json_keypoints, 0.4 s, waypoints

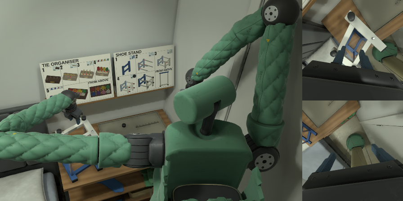R 444 -15 581, 0 0 -100, 0 -100 0, 110. L 552 601 383, 22 -4 -97, -51 -86 -8, 43. Base. Camera -689 285 1579, 77 -7 -64, -3 -100 7
{"right": {"points": [444.0, -14.7, 700.8, 443.7, 50.1, 580.7, 443.7, -79.9, 580.9]}, "left": {"points": [525.3, 605.7, 499.5, 536.1, 573.8, 380.1, 567.9, 627.5, 385.1]}, "base": [0.0, 0.0, 0.000]}

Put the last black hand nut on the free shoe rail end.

{"right": {"points": [444.4, -14.5, 700.6, 444.0, 50.3, 580.5, 444.1, -79.7, 580.7]}, "left": {"points": [529.9, 562.1, 493.5, 568.1, 525.4, 381.3, 560.7, 587.4, 376.0]}}
